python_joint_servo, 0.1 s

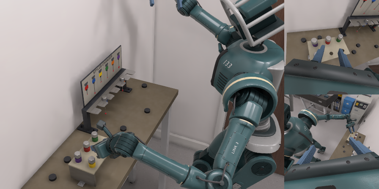R joints 110 32 -51 77 -42 99 -44, 377 -80 532, -21 77 -61, 89 41 21, 110. L joints 31 57 -13 92 -91 66 -33, 561 348 149, 59 -53 -61, -67 -75 0, 44. Torso joints 392. Base. Camera 285 1154 982, 12 -80 -59, -99 -15 1
right.servo_j([1.920, 0.564, -0.892, 1.338, -0.730, 1.720, -0.774])
right.gripper.move(0.110)
left.servo_j([0.534, 0.992, -0.221, 1.605, -1.592, 1.147, -0.584])
left.gripper.move(0.044)
torso.move(0.392)
base.move(0.000, 0.000, 0.000)

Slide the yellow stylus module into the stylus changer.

left.servo_j([0.522, 1.025, -0.181, 1.497, -1.521, 1.171, -0.700])
